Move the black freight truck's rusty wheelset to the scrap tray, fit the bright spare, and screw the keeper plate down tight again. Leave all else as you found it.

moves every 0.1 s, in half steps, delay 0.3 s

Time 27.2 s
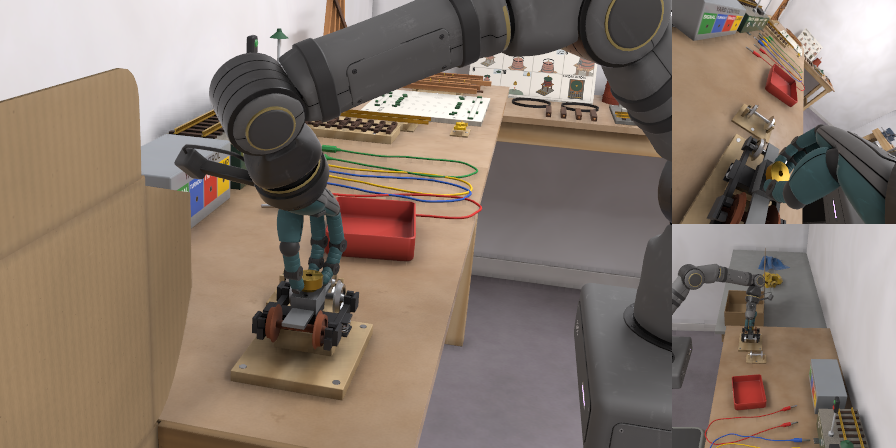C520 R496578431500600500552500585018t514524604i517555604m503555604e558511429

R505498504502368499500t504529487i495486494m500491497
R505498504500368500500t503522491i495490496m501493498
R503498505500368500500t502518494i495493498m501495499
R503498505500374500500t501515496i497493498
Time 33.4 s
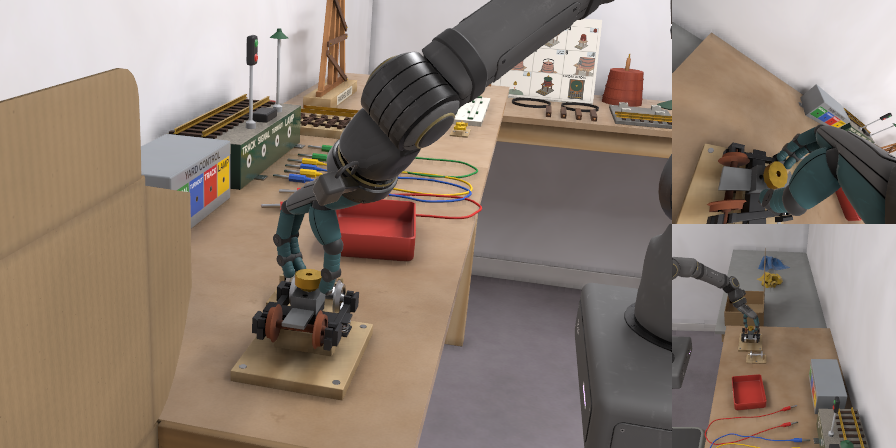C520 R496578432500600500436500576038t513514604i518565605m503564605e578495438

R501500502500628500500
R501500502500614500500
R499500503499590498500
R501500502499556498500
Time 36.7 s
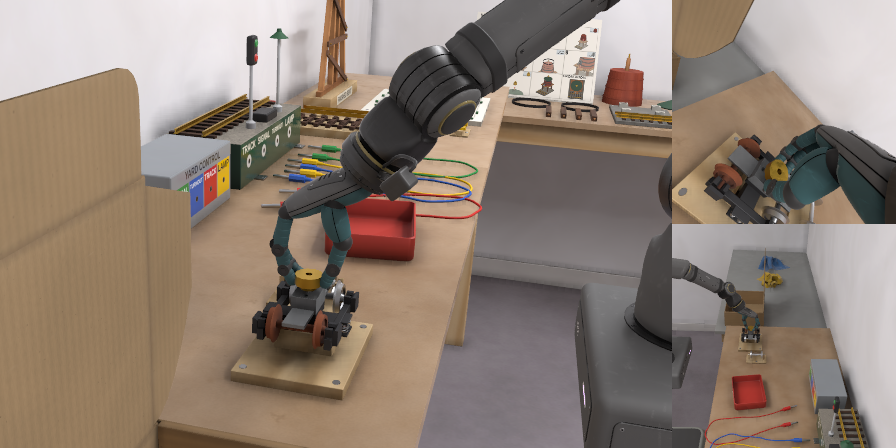C520 R497578432501600500403501524019t515524604i518558606m503555604e589492444

R498500501500430500500t502524490e482504527
R498500501500424500500t501523491
R498498501498418501500t501522491i500481493m500494498
R497498499497400499500t501520492i500482494m500495498
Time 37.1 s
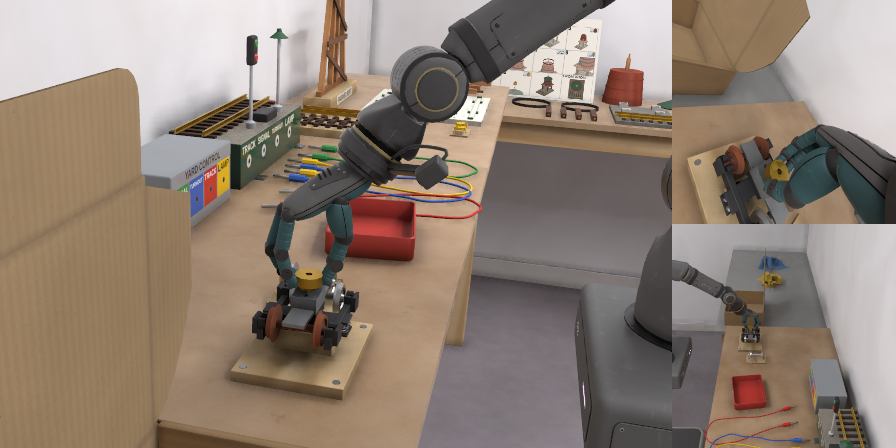C520 R497578432500600500401500483018t514525604i517557605m503554604e589491446

R499498498497384499500t500519493i500483495m500496499
R499498498498372501500t501518494e418542566
R500498500498370501500i499484495m501497499
R498498501500370500500t502518494i498486495
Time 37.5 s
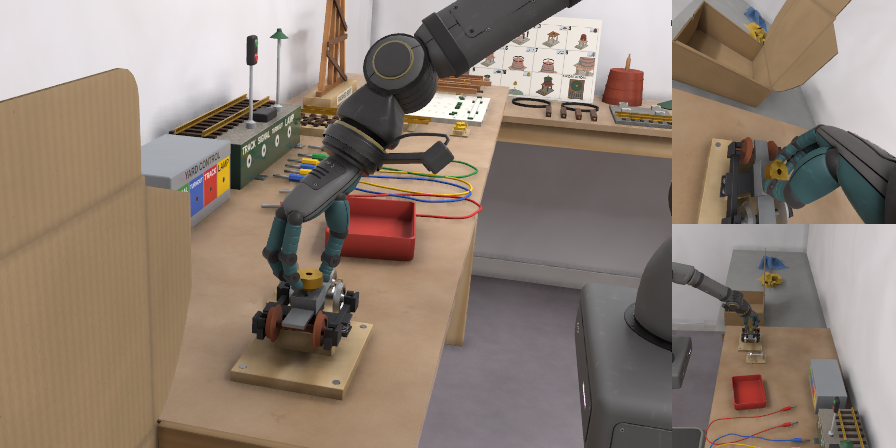C520 R496578432500600501421501439018t514525604i518557605m503554604e584493452

R499500503500370500500t502517495i498488496m501498499
R501500502500368500500t502515495
R501500502500368500500m500499499
R501500502502370499500t501516495i500487496m500498499
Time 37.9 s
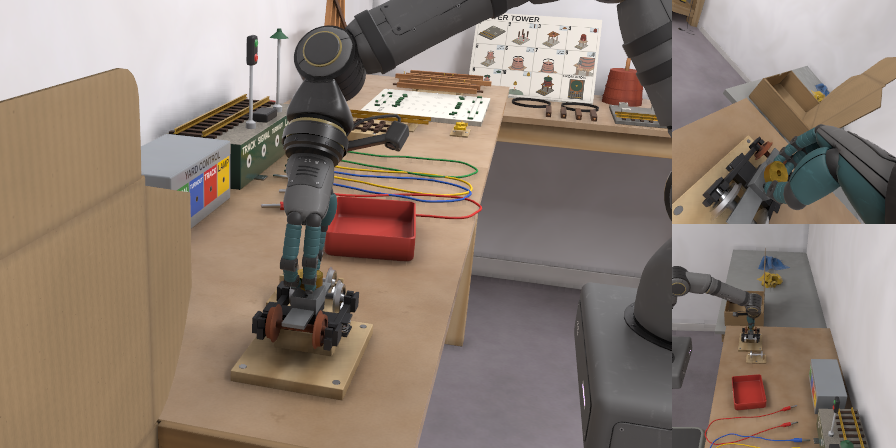C520 R496577431500600500486500401019t513523604i518556605m503554605e569501463

R501500502502376499500t502520493i500484495m500496499
R500498500502394499500t502522492i500482494m501495499
R501498502502420499500t502523491i499482493
R501498502500454500500t503524491i499481493m501494498
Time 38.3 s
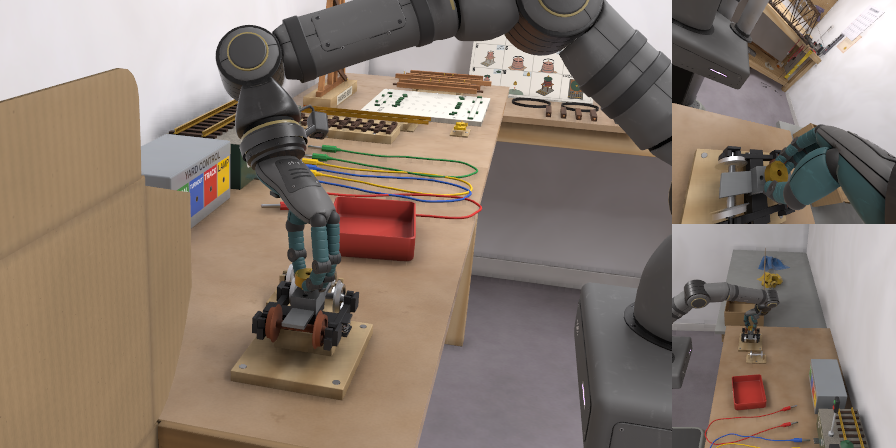C520 R496577432500600499553500415019t513523604i517556605m503555605e553515463

R501500502500478500500t503523492m500494498
hold
Rt503522492i498483494
Rt503520494i498484495m500496499
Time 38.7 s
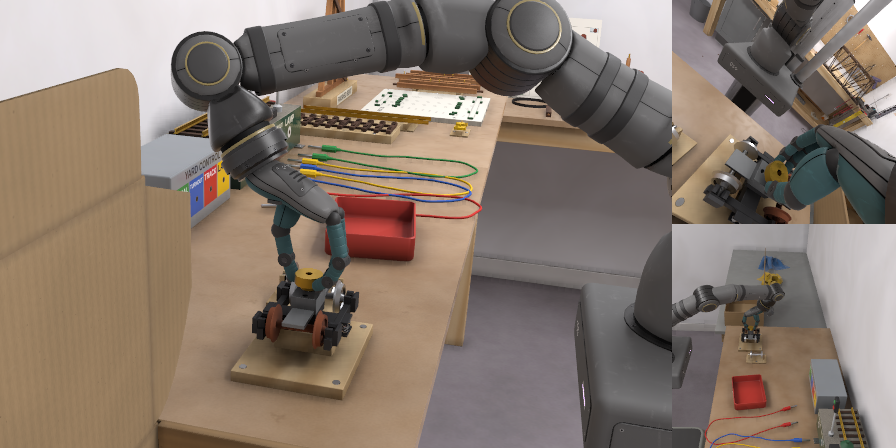C520 R496577431500600500593500462019t512524604i518556605m504554605e546523456

Rt502513496i498489497m500497499
R501498502500504500500t501504499i500497499m500499500
R499500503500510500500t500499500i501500500m500501500
R499500503500530500500t500499500i501501500
R499500503501554502500t500499500i501502500m500502500
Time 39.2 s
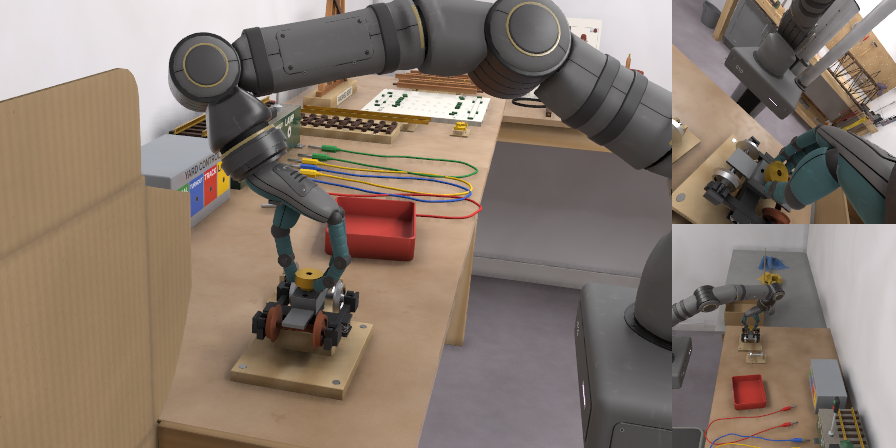C520 R496577431500600500594500465019t512523604i518556606m503554605e546523456

R502498503501586502500t500498500i500502500m500502500
R501498502500612500500t501494500i500506500m500507500
R501498502498628501500t501491500i499507500m500509500
R501498502497634499500t501493500i499505500m500507500
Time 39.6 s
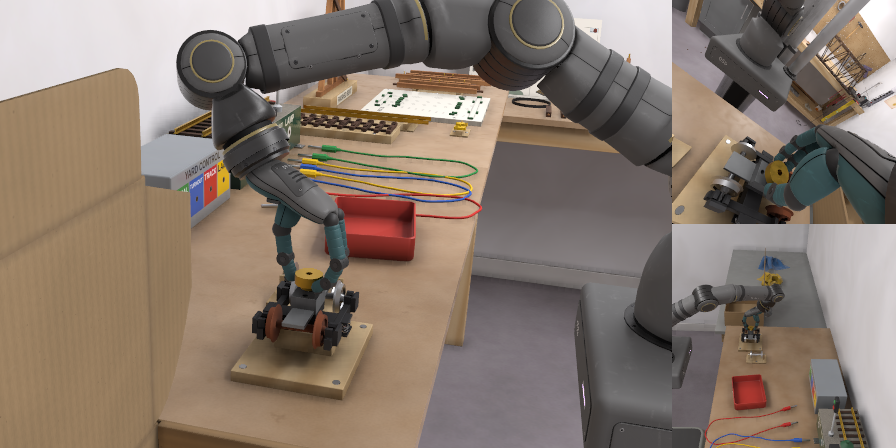C520 R496578431500600500584500446023t512521604i519558606m503556605e547522458

R501498502498636501500t500497500m500503500
R501498502498636501500i499500500
R502498503500636500500
R500500504500634500500
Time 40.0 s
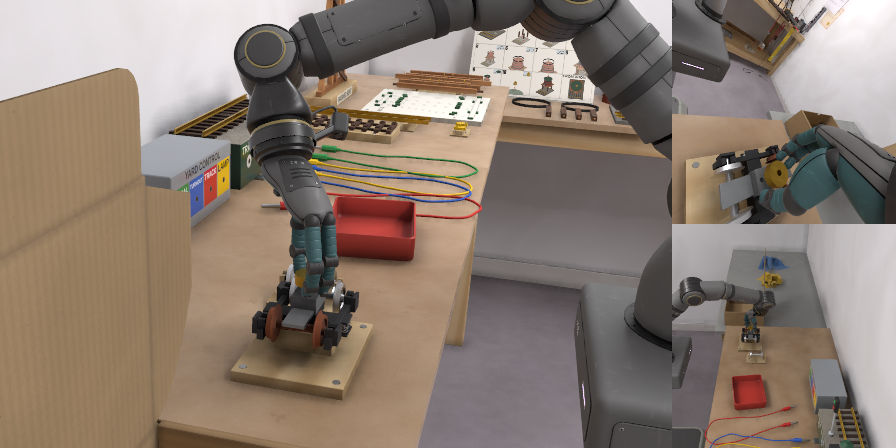C520 R496578431500600500525500403038t513514604i519564606m503565605e559510465

R500500504500634500500
R499500503500628500500
R501500502501610502500
R501498502499588503500
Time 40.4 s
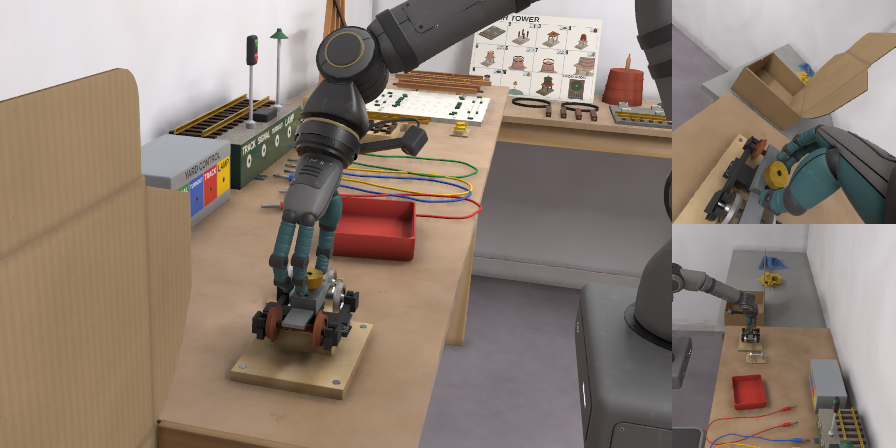C520 R496578432501600501446501416038t513514604i518564606m503565605e576497460

R500498500499572503500
R498498501498566501500
R499498498498564501500
R499498498498564501500
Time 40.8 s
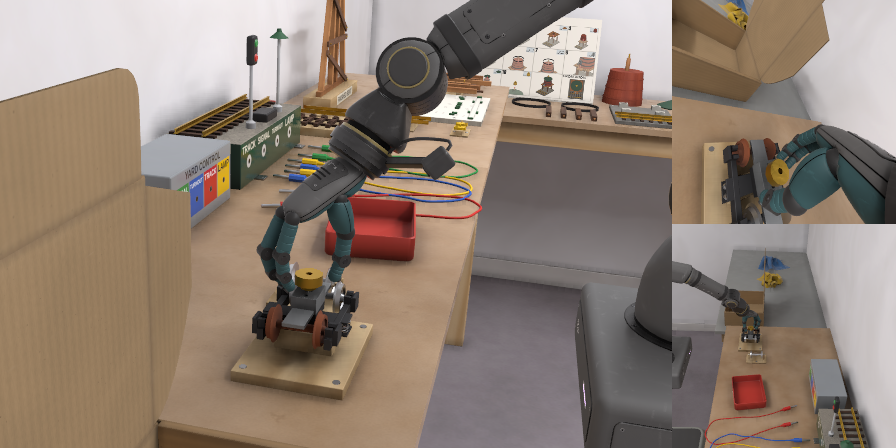C520 R497578432501600501406501465038t513514604i518564606m503565605e587492450

R498498501500564500500
R498498504500564500500
R498498504501582502500
R497498502501604502500e462512472
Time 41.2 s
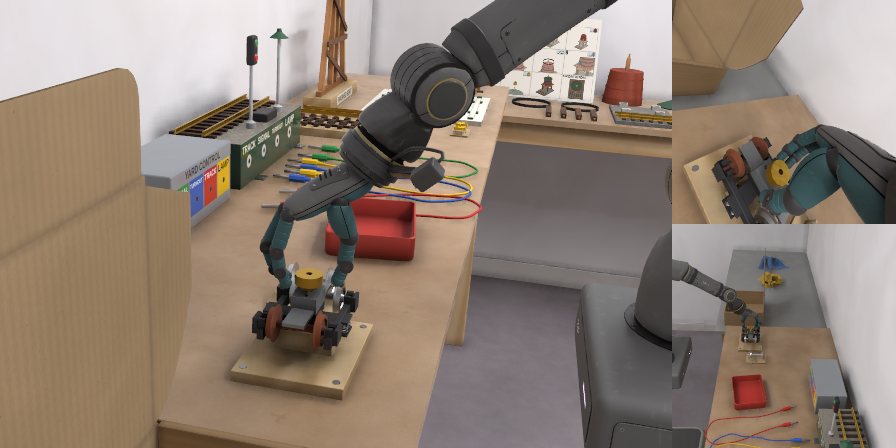C520 R497578431501600500400501502038t513514604i518564606m503565605e589491446

R497498502501624502500
R496498500501634502500
R498498501501636502500
R500500500503636501500
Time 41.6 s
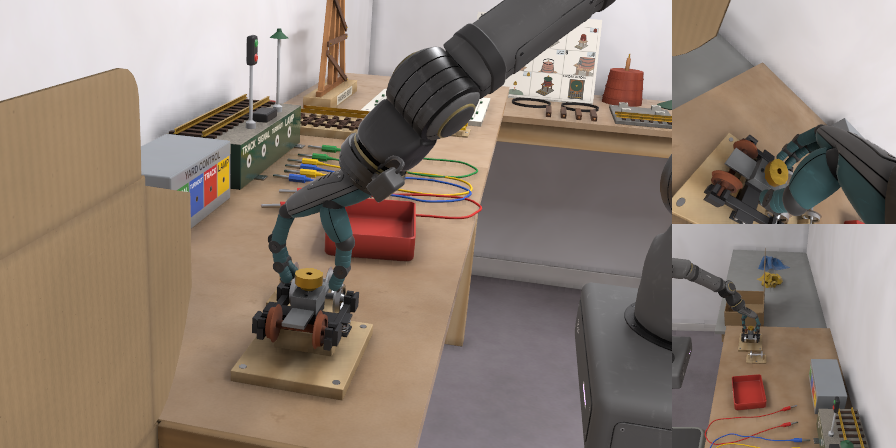C520 R497578432501600499414501551038t513514604i518564606m503565605e586492444

R500500500502636499500
R501500502502634499500
R501500502500618500500
R501500502500594500500
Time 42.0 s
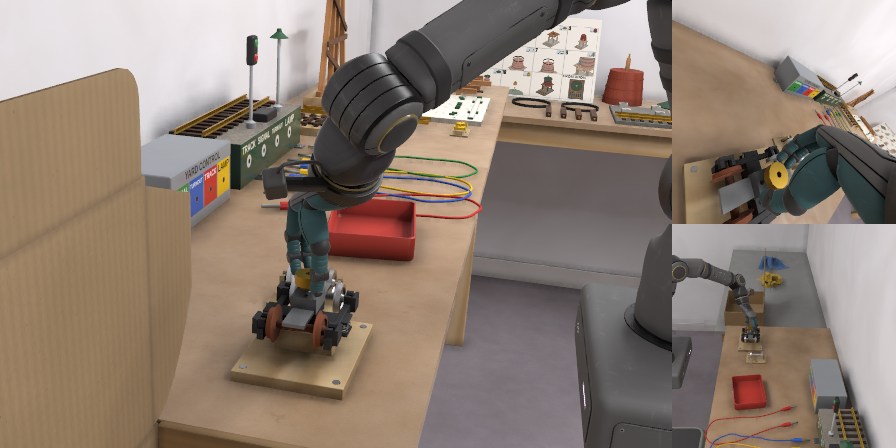C520 R496577432500600500478500598038t513514604i518564606m503565605e573498436

R501500502500562500500
hold
hold
hold
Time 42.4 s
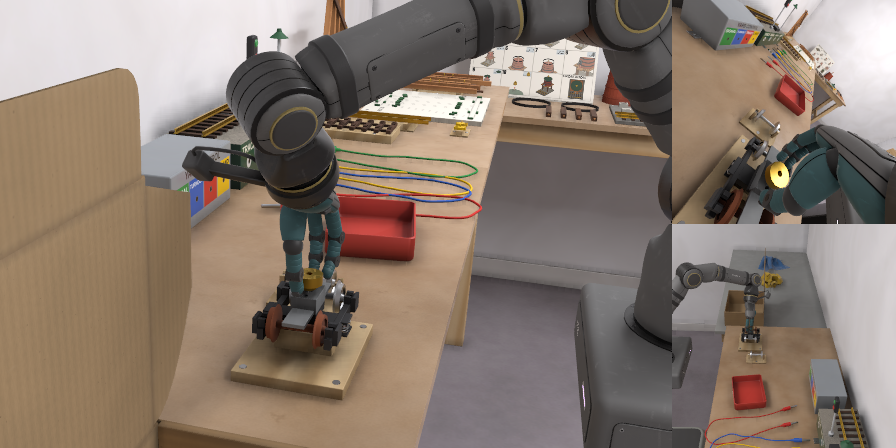C520 R496577431499600500545500590038t513514604i518564606m503565605e559508432

Rt500501500i500498500m500499500
Rt500507500i500494500m500493500
Rt500511500m500489500
Rt500507500i500494500m500495500
R501498502500498500500i500494500m500495500
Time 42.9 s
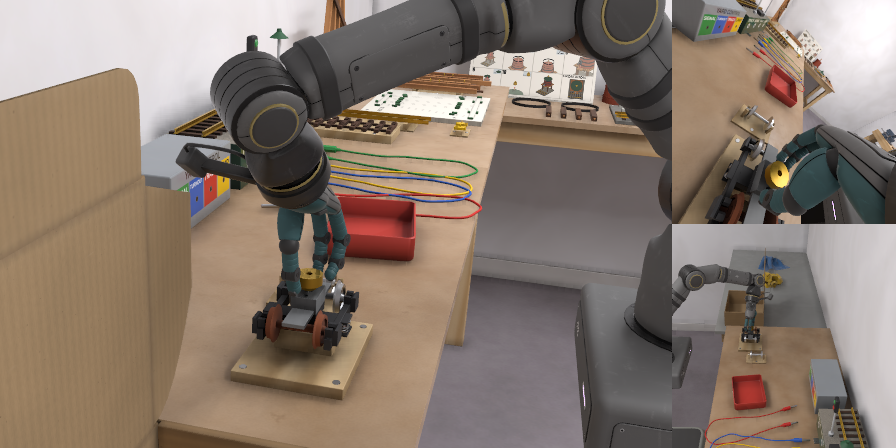C520 R496578431500600500552500585038t513514604i518564606m503565605e557511431

Rt501504499i500495499m500499499
R501498502500496500500t502520493i499487495m501493497
R501500502499490498500t504533485i499478491m501489495
R499500503500472500500t504536483i499477490m501489495
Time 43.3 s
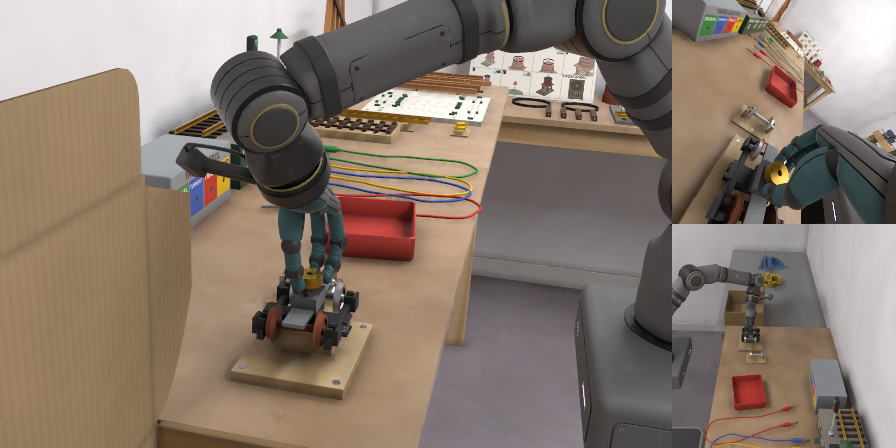C520 R496578431500600500551500586023t513521605i518557606m503556606e557511431

R499498503500448500500t505535483i499475489m500488495
R500498504500416500500t504529488i498479492m500490497
R500498504500390500500t504524491i498483494m500492498
R499498503500374500500t504521492i499486495m501494498
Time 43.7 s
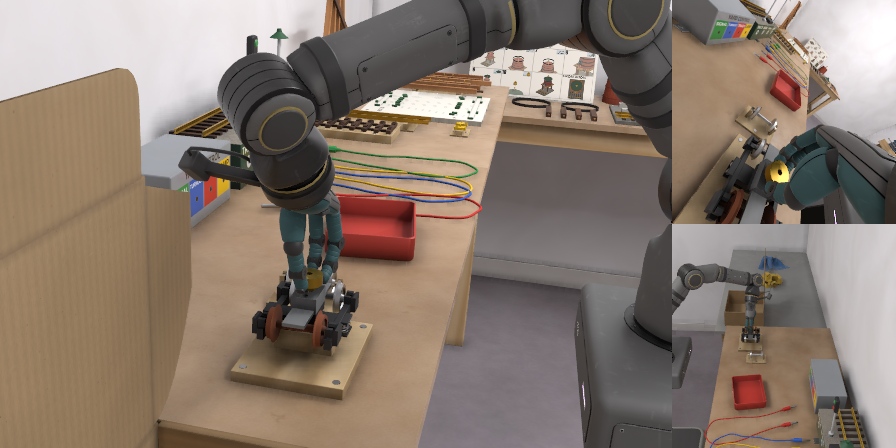C520 R496578431500600500542500591018t512524604i519555605m504554604e558510431

R499498503500368500500t503519494i500487496m501495498
R499498503500366500500t502517495i500489497m500496499
R499498503500366500500t501517495
R501498502500368500500t501516495i500490497m500497499
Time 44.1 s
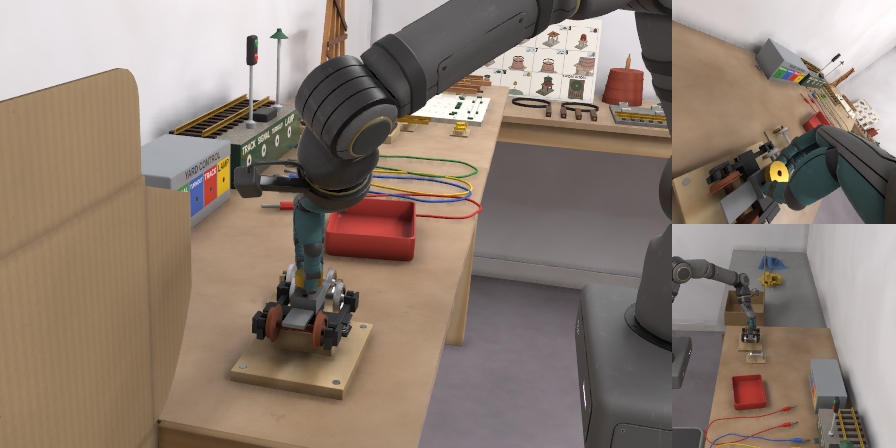C520 R496578431500600500489500599019t513523604i517555605m503553605e569501434

R501500502499372498500t501515496
R501500502498392501500t500516496
R499498503498412501500t500517495i499487496m501495498
R499498503498428501500t500519493i499485495m501494497
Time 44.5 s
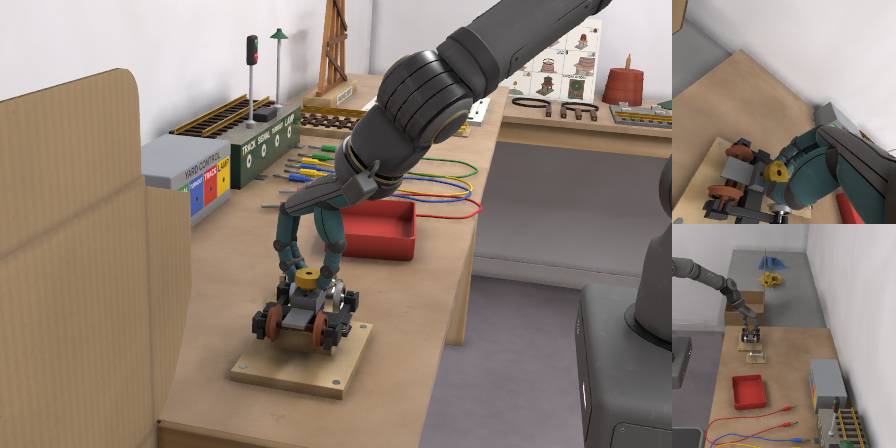C520 R496578432501600500415500553019t514523604i518556605m503554605e584493441

R498500501500436500500i499484495m501493497
R499500503500436500500t501519493
R499500503497436499500t501521492i499482494m500492497
R498498501497432499500t501522492e479504527
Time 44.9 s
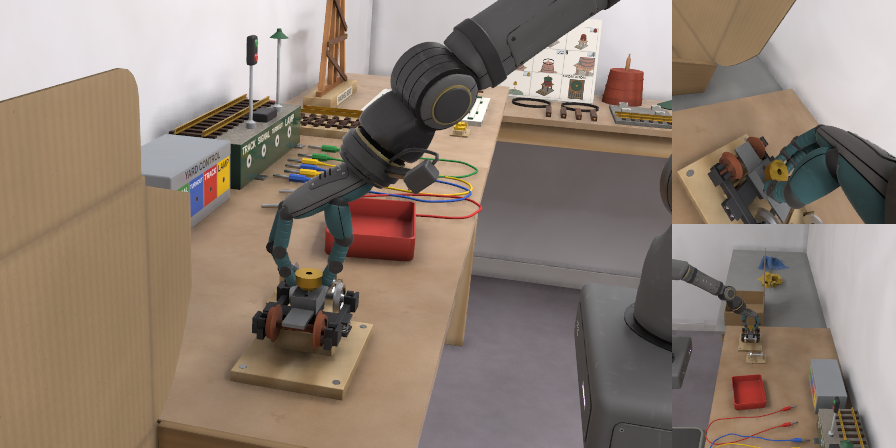C520 R497578432501600500400501506019t514524604i518557605m503554605e590491445

R498498501497430499500
R498498501497414499500t500521492
R497498499496392498500t500520493
R497498499495374499500
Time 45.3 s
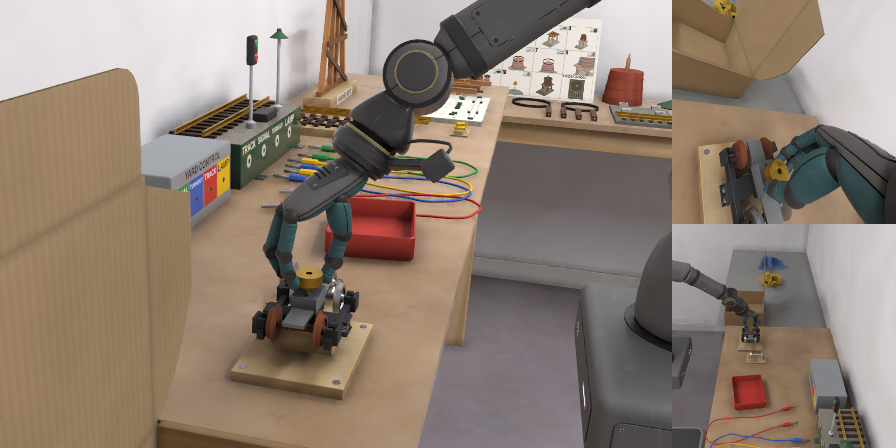C520 R496578432500600502407501463018t514525604i518557605m503554605e588492448

R498498501495366499500t500518494i499483495m501493498
R498498501497366499500t500518494i499486496m501494498
R500498500497366499500t500516494i499487496m501495498
R501500502499366498500t500514495i499489496
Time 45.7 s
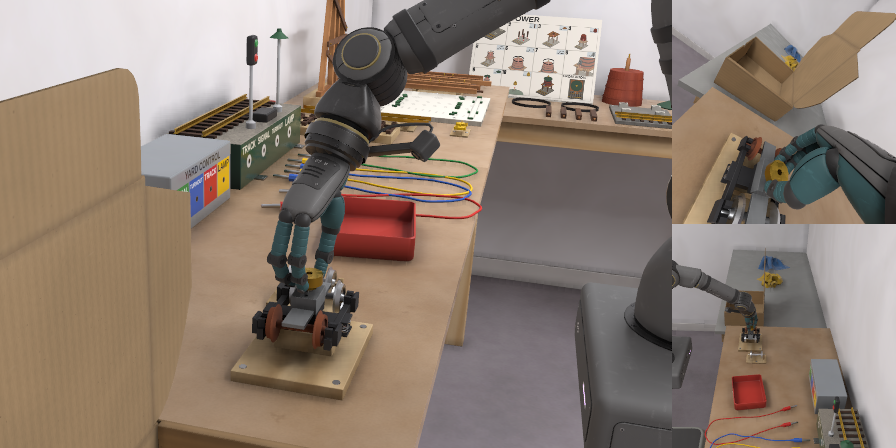C520 R496577432500600501448501414018t513524604i518556605m503554605e579495455

R501500502500366500500t500513496i499490497m500496498
R501500502500366500500t501515495i499489496
R499498503500368500500t502520494i499486496m500494498
R498498501501386497500t502522492i499484494m500493497
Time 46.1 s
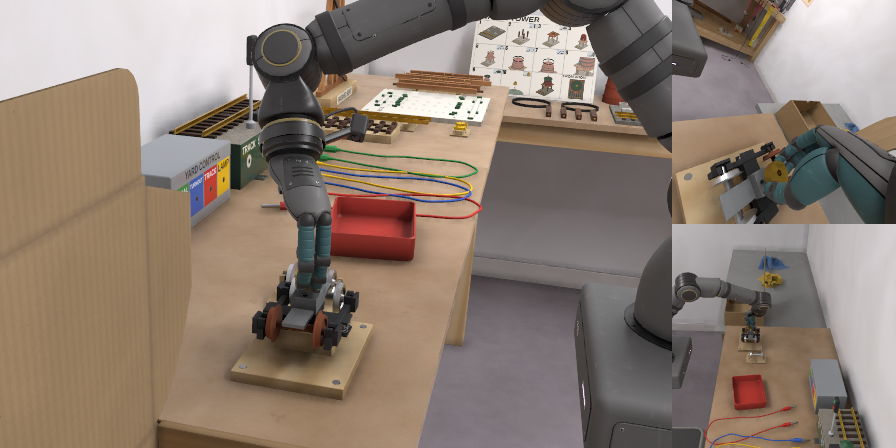C520 R496577431500600500527500404019t512523604i518556605m504554605e563506463

R500498500502410499500t503524491i499483494m501492497
R501496502502444499500t503523492
R501492502500472500500t502517494i500486495m501494498
R501492502t502515495i500488496m500495498
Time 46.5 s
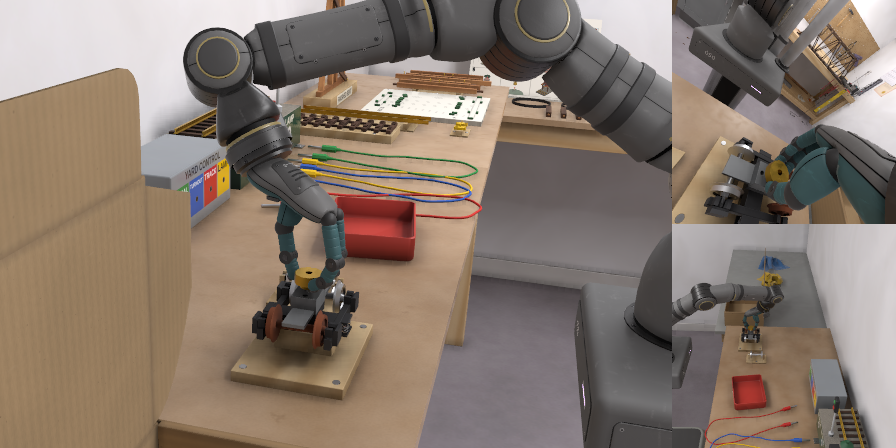C520 R496577432500600500582500443019t512524604i518556605m503554605e549519459

hold
hold
hold
R501486502
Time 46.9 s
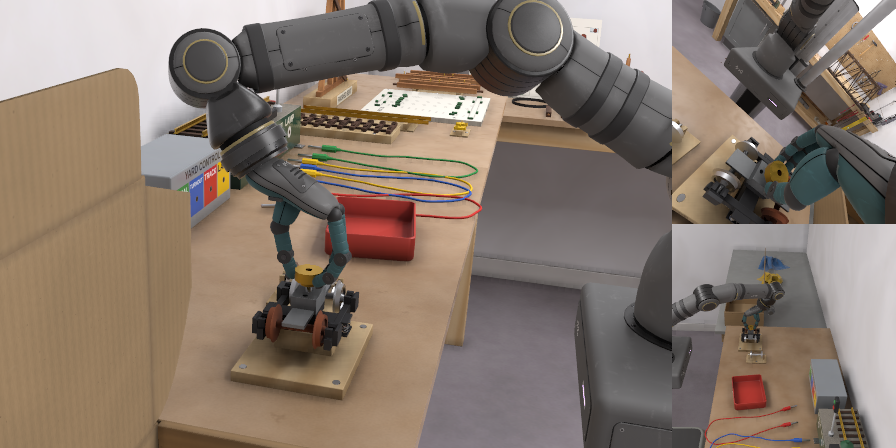C520 R496577432500600500594500465019t512523604i518556605m503554605e546523455

R499476503500502500500
R487470513500516500500
R471474522500534500500t502517495
R453492535500558500500t502519494i499486496
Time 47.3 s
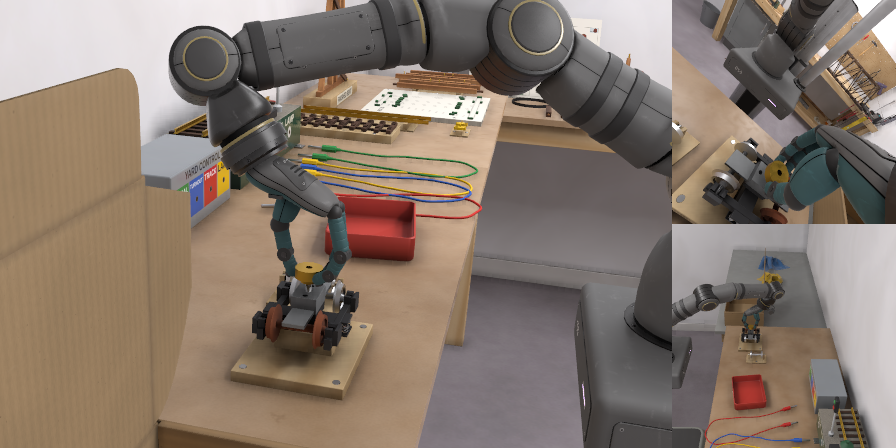C520 R496575432500600500594500465019t512523604i518556605m503554604e546522455

R444510543500576500500t502522492i499485495m501494498
R439526546500588500500i499484495
R442534544500592500500t502519494i500486496m500495499
R446542542500594500500t503516495i500488496m500496499
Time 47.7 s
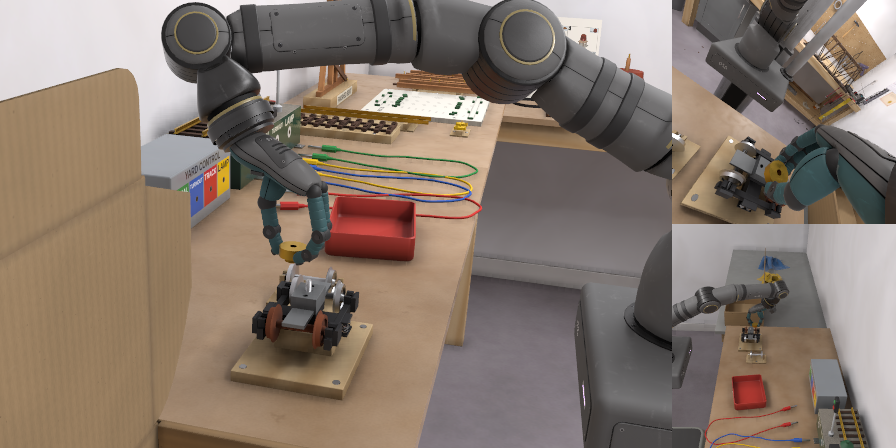C520 R491572435500600500583500444019t512523604i518556605m503553604e545525456

R449546540499596503500t503518494i500486495m500495498
R453556538499596503500t503521493i499485495m500494498
R458562535499594503500t503522492i499484494
R467570527500584500500
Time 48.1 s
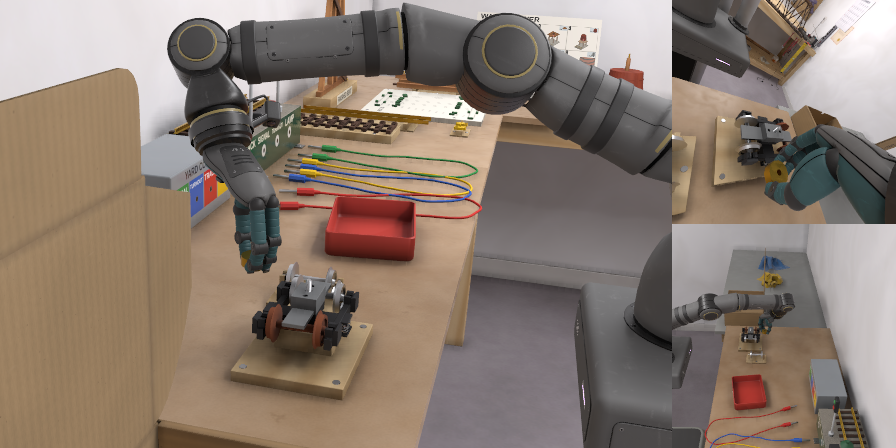C520 R481579443501600500541500409019t512523604i518556605m503554605e544529462

R478568518500570500500t504522492
R489554509501544502500
R496536505
R501520502
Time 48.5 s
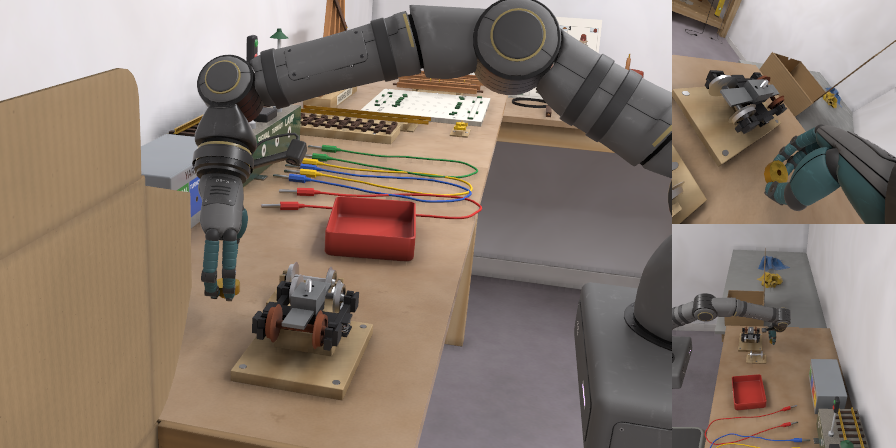C520 R473590448501600500488500401018t511523604i519555605m503553605e549525469

R500512500
hold
R500502500
hold
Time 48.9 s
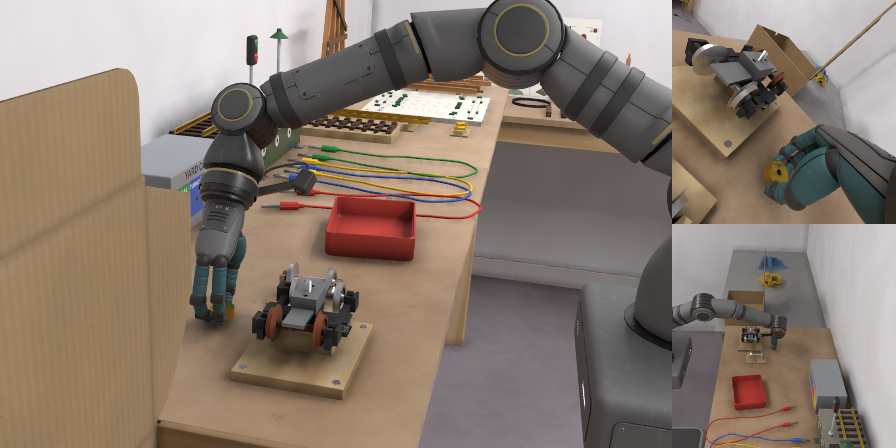C520 R472596449500600500474500403018t512523604i519555605m503553605e550524471

hold
Rt502512497i499492498m501497499
Rt500501500i500500501m500499500
Rt500499500i500501500m500501500
